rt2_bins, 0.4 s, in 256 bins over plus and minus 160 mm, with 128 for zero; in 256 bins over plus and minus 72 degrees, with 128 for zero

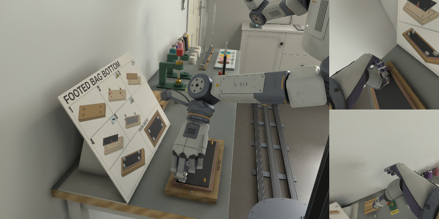R 544 -362 459, 49 66 -57, 75 -65 -11, 96, tips 15 -12 123, 21 106 124, 4 106 125, -13 107 122, -28 104 102. L 560 421 42, 0 0 -100, -33 -94 0, 14, tips 17 -32 123, 23 -61 125, 6 -62 124, -10 -40 61, -21 -40 55. Base. Camera 576 1036 515, 5 -90 -43, -100 -6 2

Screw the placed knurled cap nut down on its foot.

0 128 128 128 128 128 128 0 128 128 128 128 128 128 128 128 128 128 128 128 128 128 128 127 128 128 128 128 43 255 127 127 128 128 128 128 128 129 128 128 127 125 128 128 126 128 128 128
